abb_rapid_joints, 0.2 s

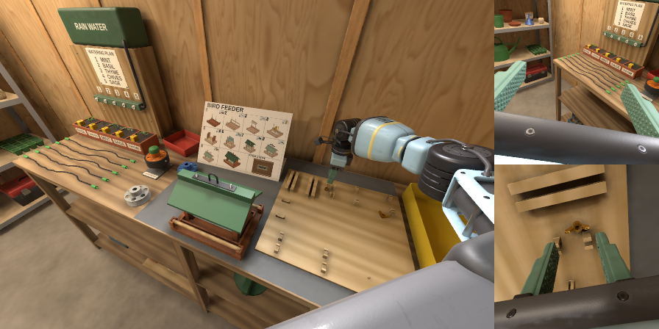R joints 90 48 -96 48 -86 77 -50, 552 -505 86, 1 1 -100, 77 -64 0, 44. L joints 2 40 74 139 -113 79 -7, 285 556 436, 98 19 -9, 17 -97 -16, 110. Torso joints 515. Base. Head -16 38. Camera 99 -24 592, 76 -22 -62, -28 -96 0
T_ROB_R: MoveAbsJ [90.0,47.8,-95.7,48.2,-85.7,77.2,-50.1], vmax, fine, tool0;
T_ROB_R: g_MoveTo 43.8;
T_ROB_L: MoveAbsJ [2.4,40.0,74.4,138.9,-112.8,79.4,-6.5], vmax, fine, tool0;
T_ROB_L: g_MoveTo 110.0;
Set_torso [514.6];
Set_base [0.0,0.0,0.0];
Set_head [-16.4,38.0];

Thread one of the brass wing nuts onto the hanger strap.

T_ROB_R: MoveAbsJ [89.5,47.6,-95.7,47.9,-85.8,76.7,-50.1], vmax, fine, tool0;
Set_base [0.1,0.1,0.0];
